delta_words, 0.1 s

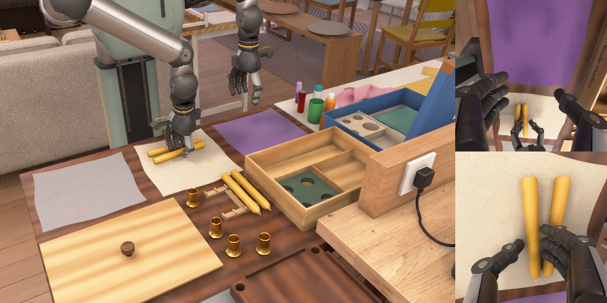R -138 678 1042, -10 99 14, -56 -17 81, 23, tips 0 -19 145, 23 22 146, 0 22 147, -23 23 146. L 61 549 1159, 0 100 0, 50 0 -86, 70, tips 0 45 145, 23 -42 147, 0 -42 147, -23 -42 147. Base. Camera 1505, 0 55 84, 100 0 0

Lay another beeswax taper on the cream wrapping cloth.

R up 1 open 3t500496500i500500500m500499500r500500500 L right 0 tipaway 0 open 1t500500500i500500500m500500500r500500500
